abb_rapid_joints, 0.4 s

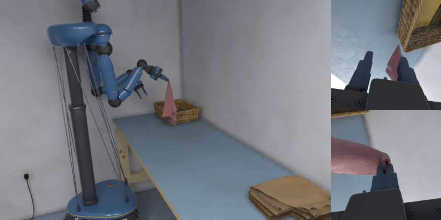R joints 1 0 143 -1 -89 -89, 520 -228 408, 82 -4 -57, 57 -3 82, 3. L joints 2 -6 123 31 -97 80, 445 112 231, 30 -50 -81, 88 -18 44, 45. Torso joints 822. Base. Camera -343 -2194 788, 38 88 -28, 91 -41 -5
T_ROB_R: MoveAbsJ [1.0,0.3,143.2,-1.3,-88.5,-89.0], vmax, fine, tool0;
T_ROB_R: g_MoveTo 2.8;
T_ROB_L: MoveAbsJ [1.7,-6.1,123.1,31.1,-96.6,79.8], vmax, fine, tool0;
T_ROB_L: g_MoveTo 44.6;
Set_torso [821.8];
Set_base [0.0,0.0,0.0];

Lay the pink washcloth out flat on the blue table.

T_ROB_R: MoveAbsJ [1.0,-0.8,142.4,-1.3,-86.5,-89.1], vmax, fine, tool0;
T_ROB_R: g_MoveTo 0.0;
T_ROB_L: MoveAbsJ [1.7,-6.4,121.9,31.0,-95.4,79.0], vmax, fine, tool0;
Set_torso [842.7];
Set_base [0.0,0.1,0.0];
